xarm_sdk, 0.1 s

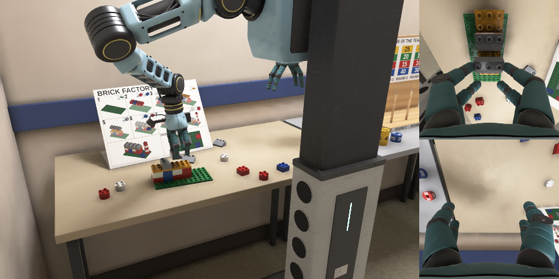R 367 -186 256, 0 0 -100, 0 100 0, 112, tips 19 -66 131, 19 66 131, -19 66 131, -19 -66 131. L 285 290 102, -1 -8 -100, 99 -13 0, 44, tips 19 29 131, 19 -31 131, -19 -22 130, -19 23 130. Base. Camera -668 616 510, 85 -39 -35, -42 -91 -2
right.set_servo_cartesian([367.1, -185.7, 256.5, 179.9, 0.0, 180.0])
right.set_gripper_position(850)
right.move_thumb(18.6, -65.8, 131.2)
right.move_index(18.6, 65.7, 131.2)
right.move_middle(-18.6, 65.7, 131.2)
right.move_ring(-18.6, -65.7, 131.2)
left.set_servo_cartesian([284.6, 290.3, 101.5, -179.9, 4.9, 82.8])
left.set_gripper_position(331)
left.move_thumb(18.5, 29.1, 131.1)
left.move_index(18.6, -30.6, 131.2)
left.move_middle(-18.6, -22.4, 130.1)
left.move_ring(-18.6, 22.6, 129.9)
base.move(0.0, 0.0, 0.0)

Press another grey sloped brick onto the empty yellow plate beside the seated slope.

right.set_servo_cartesian([366.9, -185.8, 256.5, 179.9, -0.1, 180.0])
left.set_servo_cartesian([284.5, 290.7, 100.0, -180.0, 4.8, 82.9])
left.set_gripper_position(217)
left.move_thumb(18.5, 25.0, 129.9)
left.move_index(18.6, -23.2, 130.1)
left.move_middle(-18.6, -23.2, 129.8)
left.move_ring(-18.6, 23.1, 129.4)
base.move(0.0, 0.2, 0.0)
